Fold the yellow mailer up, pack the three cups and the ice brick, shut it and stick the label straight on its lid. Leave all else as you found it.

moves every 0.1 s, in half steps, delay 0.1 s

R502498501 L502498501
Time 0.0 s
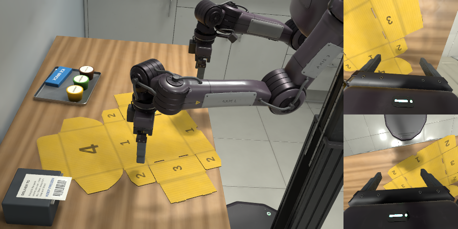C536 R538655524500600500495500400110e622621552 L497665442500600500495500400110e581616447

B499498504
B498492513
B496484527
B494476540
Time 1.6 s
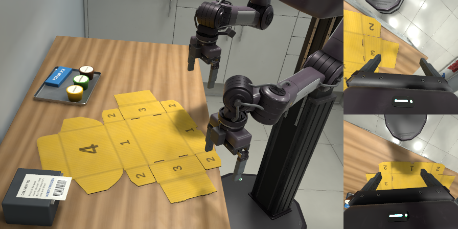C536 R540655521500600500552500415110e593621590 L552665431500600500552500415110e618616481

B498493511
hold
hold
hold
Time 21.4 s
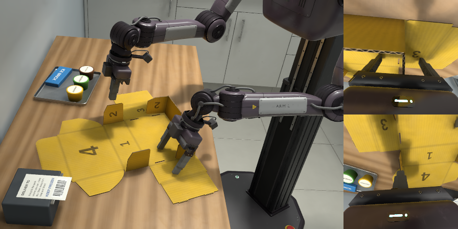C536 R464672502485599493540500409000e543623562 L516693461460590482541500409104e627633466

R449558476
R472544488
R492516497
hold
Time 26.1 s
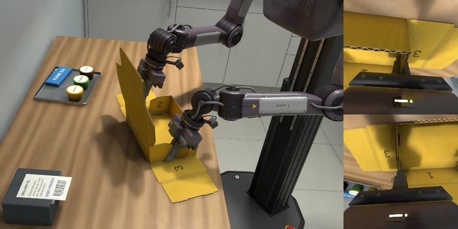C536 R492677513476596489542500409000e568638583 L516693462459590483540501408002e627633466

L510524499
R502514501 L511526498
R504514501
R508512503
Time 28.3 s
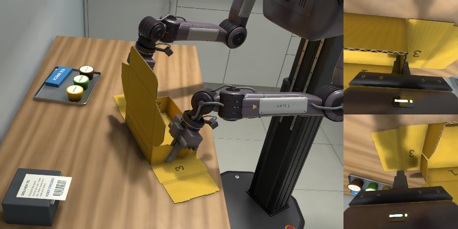C536 R480677537477597490542501409000e571639584 L516693461460590482541500409002e627633466

R446538575503502502500
R461560551
R481576528e481498533
R496562509
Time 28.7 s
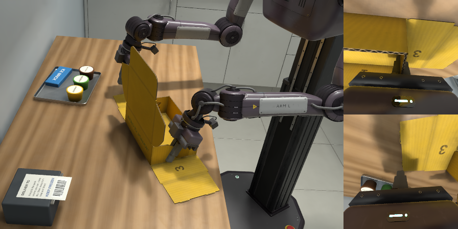C536 R470686550476597491542502409000e568638586 L516693461460590482541500409002e627633466

R501536503
R503514499
R504504498
hold
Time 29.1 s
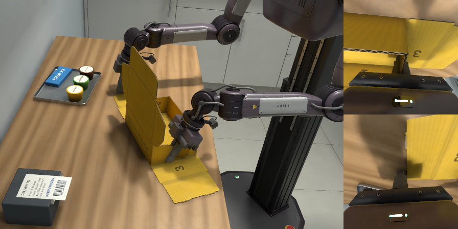C536 R469694552475597491542502409000e566638590 L516693461460590482541500409002e627633466

hold
hold
Re485496516
Re475492527
Re472490527
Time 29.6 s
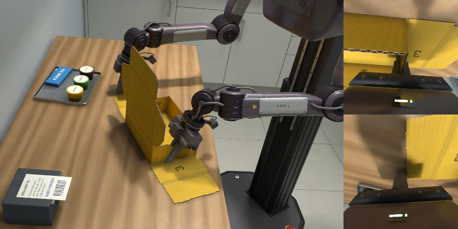C536 R469694552475597491542503409000e564637593 L516693461460590482541500409002e627633466

Re471488529
R502504497e467486531
Re465484532
Re464482533
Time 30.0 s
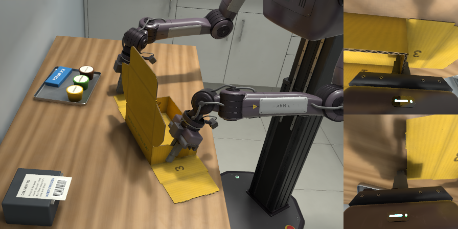C536 R469694552475597491541502409000e557635599 L516693461460590482541500409002e627633466

Re462478535
Re450468544
Re433456559
R501504503500500500500e448460542
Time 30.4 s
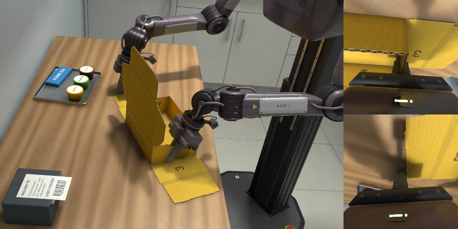C536 R470694551475596491542503409000e549629606 L516693461460590482541500409002e627633466

Re457466532
R503504499e458464527
Re459462523
R504504498e466466516
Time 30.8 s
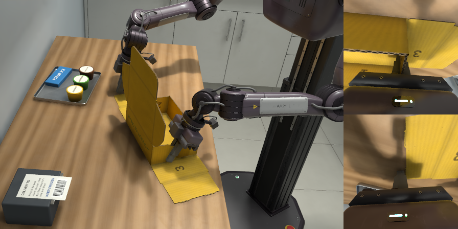C536 R470694551475596491542502409000e543624611 L516693461459590482541500409002e627633466

R507504493e482484505
R510504485
R512502482
R513498480
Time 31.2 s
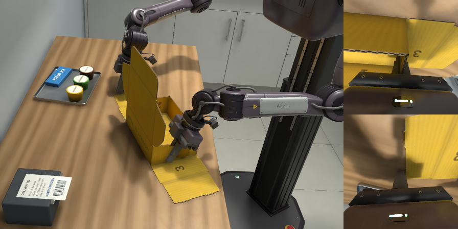C536 R470694551475596492541503409000e538619614 L516693461459590482541500409002e628633466

R510490485497498498500
R510478485489498495500 L506516502
R509468482480498494500
R512464479472500491500e501490520
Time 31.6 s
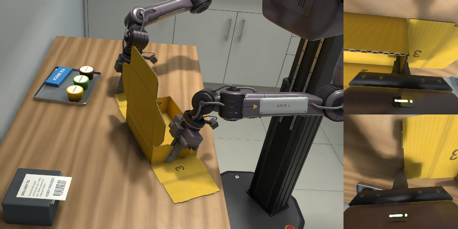C536 R470693550476597490541500409000e538619614 L516693461459589482541500409002e628633466

R513462473468500491500e503490521
R516462468466498490500
R519466464466498490500
R521472461466500490500
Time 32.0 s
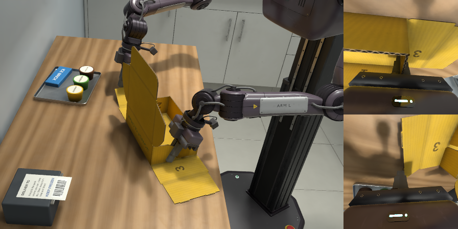C536 R472684547483593467540476412000e540618619 L516693461459590482541500409002e628633466

R521480457468500491500
R521486457472500491500
R521494457476500493500
R517506463483502496500
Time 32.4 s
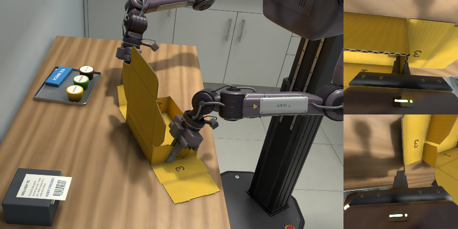C536 R475679540488586450538457418000e542619620 L516693461459590482541500409002e628633466

R513526477491502499500
R509548482
R510556485
R507540486
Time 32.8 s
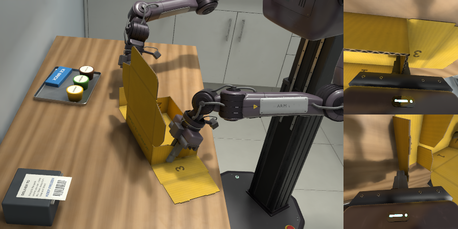C536 R478686535488581443536450421000e546623617 L516693461459590482541500409002e628633466

R510506485498502503500
R510476481497504508540
R513462477501504510540
R514458476505504511540
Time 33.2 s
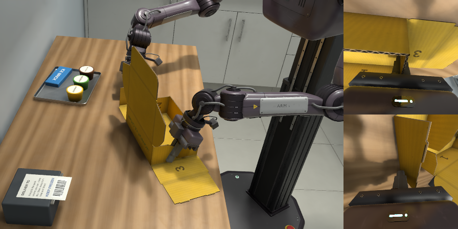C536 R479686532484580443536451421000e549624619 L516693461459589482541500409002e628633466

R513462477505502511540
R512470479504502512540
R512476479504504512530
R515480474505504511500
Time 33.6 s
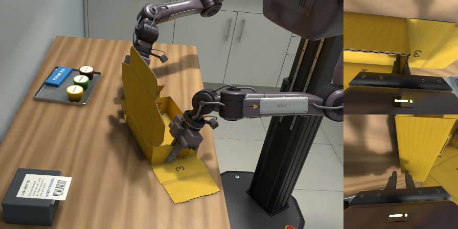C536 R480679528475581446538457418036e551625620 L516693461459589482541500409002e628633466

R520482463505502511500
R526484453507502512500
R528490447511500509500
R529502445516500508500
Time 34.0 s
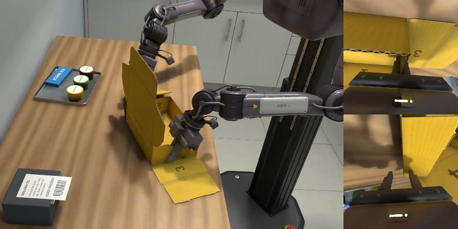C536 R484675520467580450539463416044e551627616 L516693461459589482541500409002e628633466

R527516448522500510500
R523530458530498513500
R517546471534498513500
R509550487533500515464
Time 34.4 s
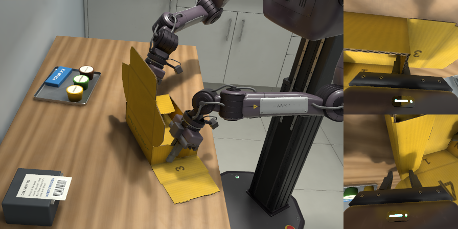C536 R489677511462584461541478412044e549628609 L516693461459589482541500409002e628633466

R499548509528500512500
R491540521519500508500
R492524516
R498516506503500502500
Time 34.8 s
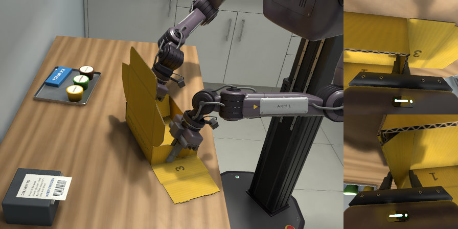C536 R489687511455587478542499409044e544627605 L516693461459589482541500409002e628633466

R501514503
R501512503
R497508508
hold
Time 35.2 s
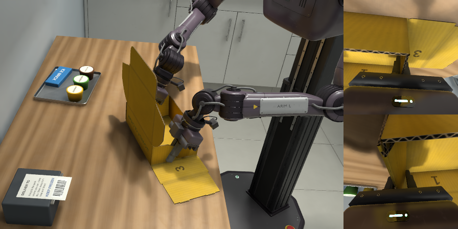C536 R489689511454586479542500409014e544626605 L516693461459589482541500409002e628633466

hold
hold
hold
hold
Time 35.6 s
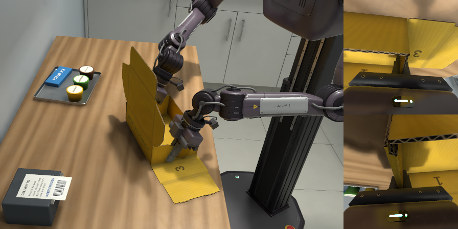C536 R488690511454586479542500409010e544626605 L516693461459589482541500409002e628633466

hold
hold
hold
hold
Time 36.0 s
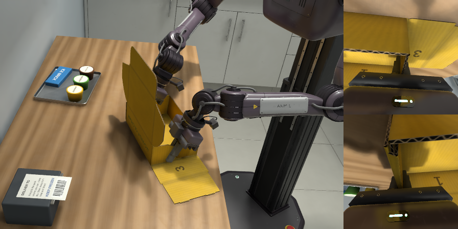C536 R488690512454586479542500409009e544626605 L516693461459589482541500409002e628633466

hold
hold
hold
R503508499
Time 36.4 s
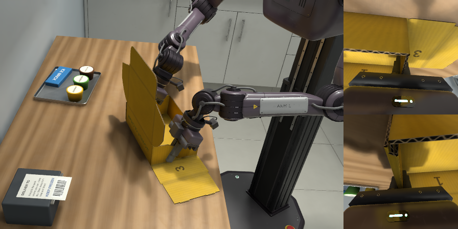C536 R488690512454586479542500409009e544626605 L516693461459589482541500409002e628633466

R503514502500502500500
R507524504
R507532504
R511542505
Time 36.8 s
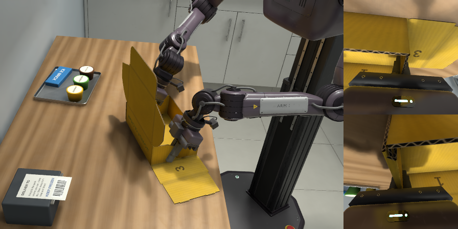C536 R488690512453586479540500409009e544626605 L516693461459589482541500409002e627633466

R511548505
R511548505501498498500e493498503
R511542505
R508526503
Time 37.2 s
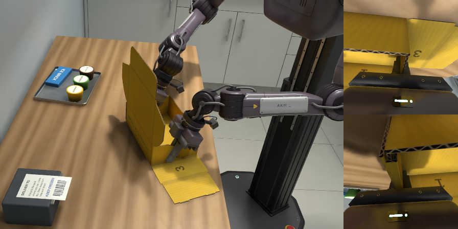C536 R489692512455587480540500408009e543627604 L516693461459589482541500409002e627633466

R504510501
R504506498
hold
hold
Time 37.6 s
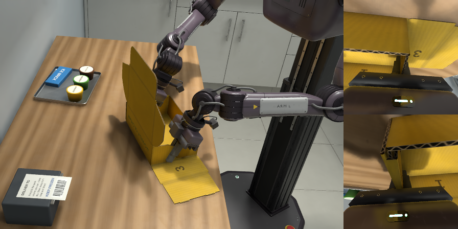C536 R489692512457588481540500409009e544627604 L516693461459589482541500409002e628633466

L503500499500500500500
hold
hold
hold
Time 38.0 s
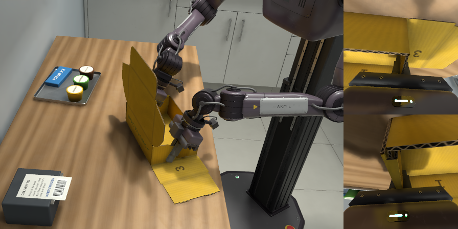C536 R489692512456588481540500409009e544627604 L516693461459590482541500409002e628633466

L503498499
hold
hold
hold
L500498500500500500528
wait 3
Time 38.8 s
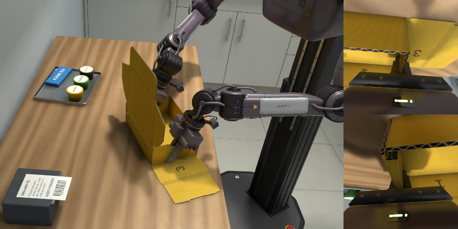C536 R489692512456588481541500409009e544627604 L516693461459589482541500409021e628633466

hold
hold
L506492502
L516462505
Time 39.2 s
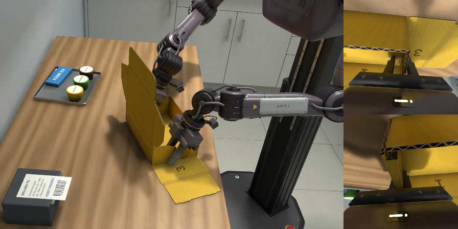C536 R489692512456588480541500409009e544627604 L516692461459590482541500409030e628633466

L525430509
L528412504502500497500
L529412488502500494500
L532436452501500491500
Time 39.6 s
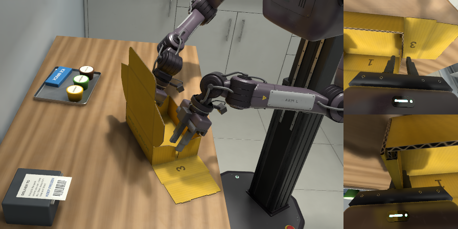C536 R489692512456588480541500409009e544627604 L521677462460590483541500409030e632635470

L536466421502500489470
L533492407503500488500
L527508401503498488500
L520522401503498488500
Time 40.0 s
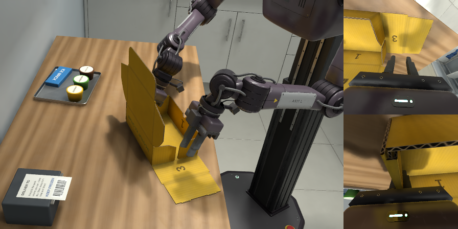C536 R489692512456588480541500409009e544627604 L528672442469594484541498409030e626637478

L515532405504500491500
L513546411504500491500
L512558424502498489500
L507572449
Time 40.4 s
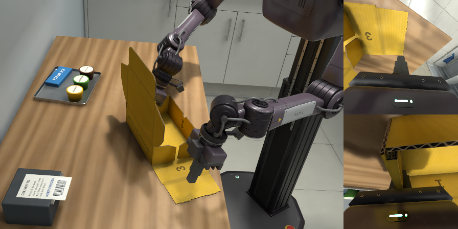C536 R489692512456588480541500409009e544627604 L531680424476596487541498409000e622634471

L504576476
L504556493
L502532501
L501514503
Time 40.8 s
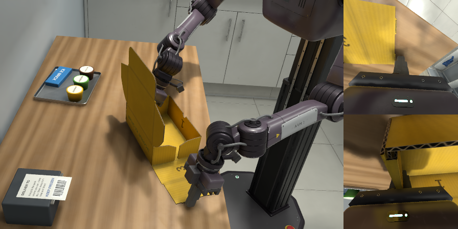C536 R489692512456588480541500409009e544627605 L531694419477597487542497409000e623631464

hold
hold
L499504509
L497504515
L497502519
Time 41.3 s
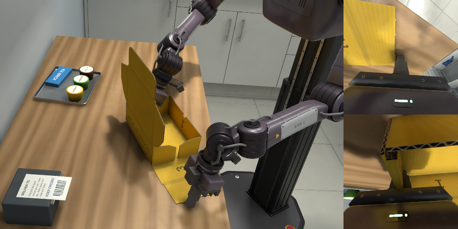C536 R489692512456588480541500409009e544627604 L531694419477596486542497409000e623631464

L496500521503500499500
L495492516504500501500
L496482514508500503500
L495470516515500510500
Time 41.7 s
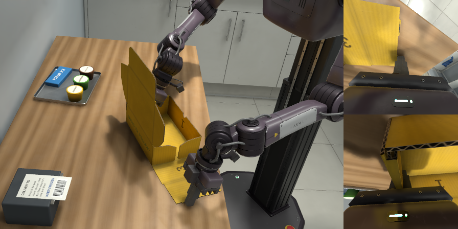C536 R489692512456588481541500409009e544627605 L531694421478597487542497409000e623631464

L494464520522502514500
L492464523527502518500
L488466528528500519500
L486468532528500519500e460492524
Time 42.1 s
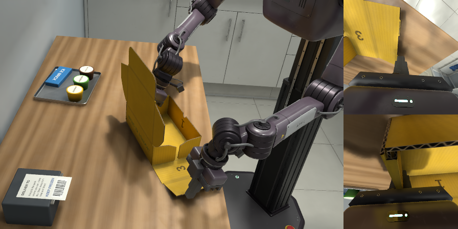C536 R489692512456588481541500409009e544627605 L530686423468595502542517411000e617632472

L485472538528500519500e458488520
L484478542527500518500
L484484542525498517500
L485486538522498514500
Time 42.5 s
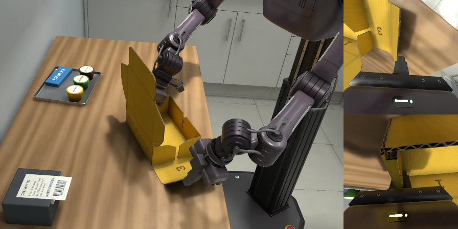C536 R489692512456588481541500409009e544627605 L527681428457588518539536415000e611630475

L487496534517500511500
L491518525510500507500
L492544519
L496556514
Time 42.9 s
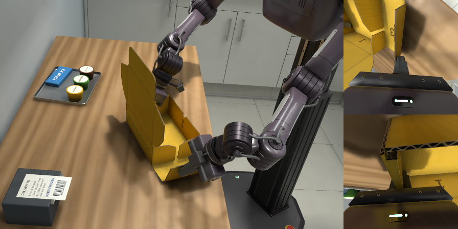C536 R489692512456588481541500409009e544627605 L524682435450582528536550421000e609630478

L497550515
L497518515498498503500
L495484518496496507540
L492464523494496506540
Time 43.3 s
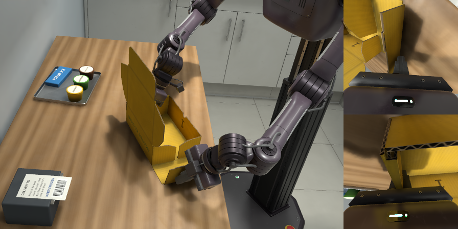C536 R489692512456588481541500409009e544627605 L523689437448581527536550421000e612632480

L490460527491496503540
L491464525488496504540
L493470522488496504529
L493476522489496502500
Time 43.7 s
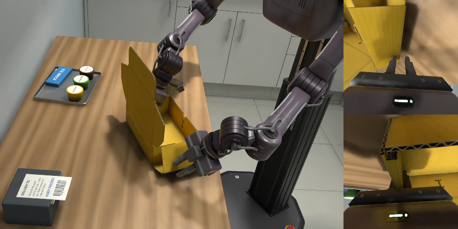C536 R489692512456588481541500409009e544627605 L521680441444581519538545419037e615634487

L492480523489496502500
L485482533488498504500
L480482544488498504500
L478488552487498501500
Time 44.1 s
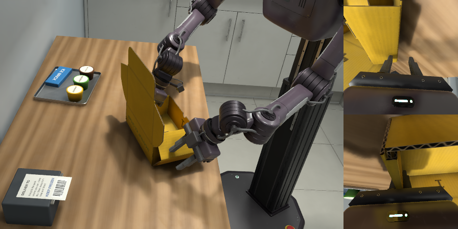C536 R489692512456588481541500409009e544627604 L519676447442581510539539416045e621637492

L475496556486500496500
L478510552481500490500
L479524546476500486500
L487544534469500485500
